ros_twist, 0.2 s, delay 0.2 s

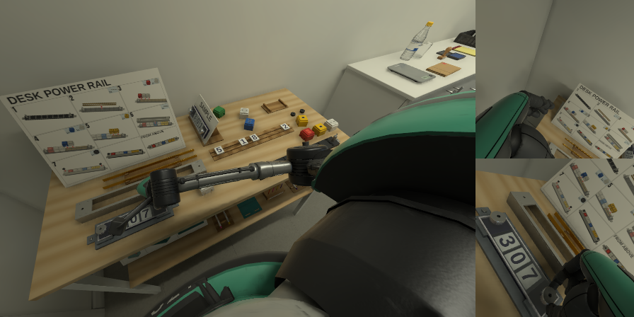R 397 18 39, 1 0 -100, 95 31 1, 7, tips 9 31 124, 17 61 125, 6 45 69, -10 41 62, -21 41 55. L 382 328 486, 34 -75 -57, -79 -55 25, 96, tips 15 12 123, 21 -106 124, 4 -106 125, -13 -107 122, -28 -104 102. Base. Head -34 49. Camera 83 -44 537, 51 -37 -78, -57 -82 2

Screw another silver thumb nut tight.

right_twist: {linear: {x: 0.000, y: 0.000, z: 0.000}, angular: {x: 0.00, y: 0.00, z: 0.00}}
right_gripper: {position: 0.017}
right_thumb: {thumb_x: -0.018, thumb_y: -0.009, thumb_z: 0.000}
right_index: {index_x: 0.016, index_y: 0.008, index_z: 0.000}
right_middle: {middle_x: 0.000, middle_y: 0.000, middle_z: 0.000}
right_ring: {ring_x: 0.000, ring_y: 0.000, ring_z: 0.000}
right_little: {little_x: 0.000, little_y: 0.000, little_z: 0.000}
left_twist: {linear: {x: 0.000, y: 0.000, z: 0.000}, angular: {x: 0.00, y: 0.00, z: 0.00}}
left_gripper: {position: 0.096}
left_thumb: {thumb_x: 0.000, thumb_y: 0.000, thumb_z: 0.000}
left_index: {index_x: 0.000, index_y: 0.000, index_z: 0.000}
left_middle: {middle_x: 0.000, middle_y: 0.000, middle_z: 0.000}
left_ring: {ring_x: 0.000, ring_y: 0.000, ring_z: 0.000}
left_little: {little_x: 0.000, little_y: 0.000, little_z: 0.000}
cmd_vel: {linear: {x: 0.000, y: 0.000}, angular: {z: 0.00}}
head: {pan: 0.00, tilt: 0.00}
